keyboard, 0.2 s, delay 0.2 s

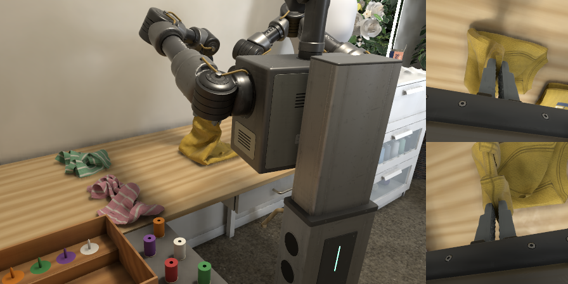R 29 449 1268, -36 91 19, 76 17 62, 7. L -48 449 1371, -5 100 1, 80 4 60, 6. Base. Camera 1392, 1 39 92, 100 -4 0

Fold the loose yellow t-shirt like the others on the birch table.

R> d5 f2 w3 x3 L> d4 f2 w3
